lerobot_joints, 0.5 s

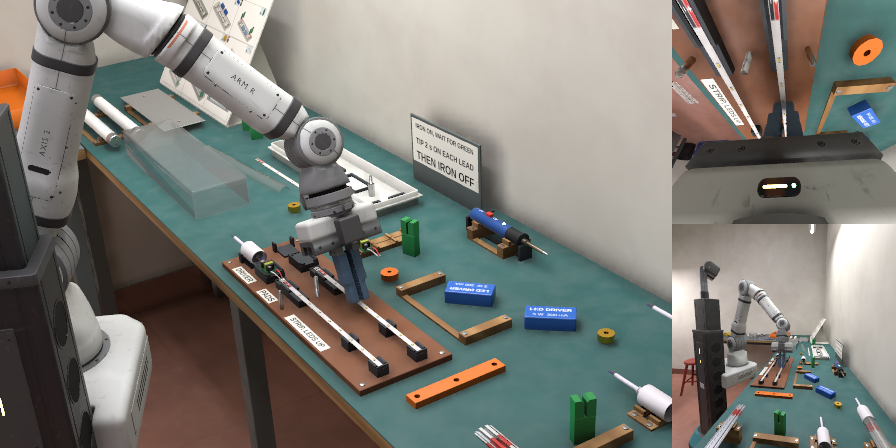R joints 91 14 120 -32 39 86, -23 -470 37, -34 -19 -92, 46 -89 1, 6. Torso joints 305. Base. Camera -1293 -430 761, 90 -1 -43, -5 -100 -8
{"j1.pos": 91.1, "j2.pos": 14.4, "j3.pos": 119.6, "j4.pos": -32.0, "j5.pos": 38.7, "j6.pos": 85.6, "grip.pos": 5, "t1.pos": 305.0, "forward.pos": 0.0, "left.pos": 0.0, "turn_left.pos": 0.0}

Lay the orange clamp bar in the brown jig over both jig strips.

{"j1.pos": 91.2, "j2.pos": 14.4, "j3.pos": 119.6, "j4.pos": -32.0, "j5.pos": 38.7, "j6.pos": 85.6, "grip.pos": 22, "t1.pos": 305.0, "forward.pos": -0.1, "left.pos": 0.0, "turn_left.pos": 0.0}
